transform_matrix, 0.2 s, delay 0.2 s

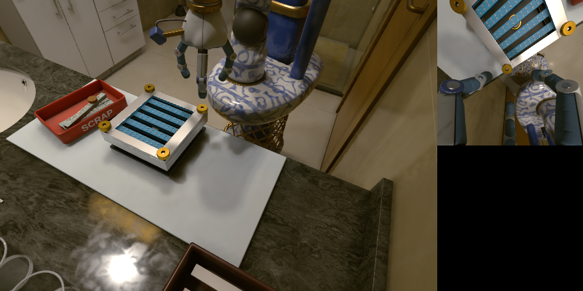R 387 106 159, 1 0 -100, -79 -61 -1, 74, tips 0 -43 146, 43 25 147, -38 22 146. Camera 722 415 481, -51 -39 -77, -65 76 4
matrix: 0.611 -0.792 0.012 0.387 -0.792 -0.611 0.000 0.106 0.007 -0.010 -1.000 0.159; gripper: 0.074; thumb: 0.000 -0.043 0.146; index: 0.043 0.025 0.147; middle: -0.038 0.022 0.146

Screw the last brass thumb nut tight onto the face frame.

matrix: 0.611 -0.791 0.009 0.343 -0.791 -0.611 -0.003 0.092 0.008 -0.005 -1.000 0.211; gripper: 0.070; index: 0.038 0.022 0.146; middle: -0.037 0.022 0.145
